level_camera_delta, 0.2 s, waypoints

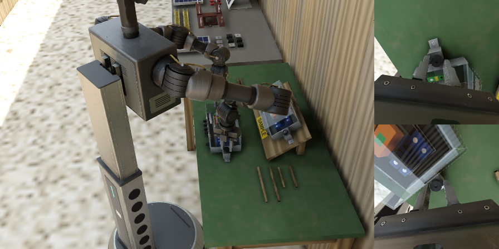R 116 1270 1324, 0 100 0, 91 0 -41, 31. L 101 1270 1651, 0 100 0, 91 0 -42, 32. Base. Camera 1329, -3 65 76, 100 5 0

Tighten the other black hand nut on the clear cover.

R500509500500465500500 L500510500500466500500 B500500500
